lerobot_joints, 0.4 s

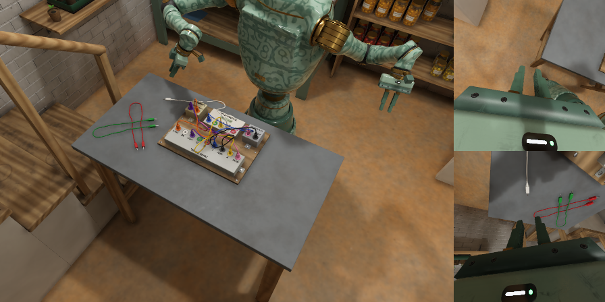R joints 56 58 -60 134 98 -141 -22, 409 -303 173, 35 -32 -88, 67 74 -1, 24. L joints -45 9 103 138 131 -126 26, 59 533 240, 48 18 -86, 34 -94 0, 20. Torso joints 364. Base. Camera 1137 643 1195, -44 -38 -81, -65 76 0
{"right_j1.pos": 56.0, "right_j2.pos": 57.9, "right_j3.pos": -60.4, "right_j4.pos": 134.3, "right_j5.pos": 98.2, "right_j6.pos": -140.6, "right_j7.pos": -21.6, "right_grip.pos": 22, "left_j1.pos": -45.5, "left_j2.pos": 9.2, "left_j3.pos": 103.4, "left_j4.pos": 137.6, "left_j5.pos": 130.7, "left_j6.pos": -126.2, "left_j7.pos": 26.3, "left_grip.pos": 18, "t1.pos": 364.1, "forward.pos": 0.0, "left.pos": 0.0, "turn_left.pos": 0.0}

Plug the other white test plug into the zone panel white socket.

{"right_j1.pos": 61.9, "right_j2.pos": 47.8, "right_j3.pos": -90.1, "right_j4.pos": 125.5, "right_j5.pos": 82.3, "right_j6.pos": -150.0, "right_j7.pos": 8.1, "right_grip.pos": 22, "left_j1.pos": -45.5, "left_j2.pos": 9.1, "left_j3.pos": 103.4, "left_j4.pos": 137.6, "left_j5.pos": 130.8, "left_j6.pos": -126.2, "left_j7.pos": 26.3, "left_grip.pos": 18, "t1.pos": 363.9, "forward.pos": -0.1, "left.pos": 0.1, "turn_left.pos": 0.0}
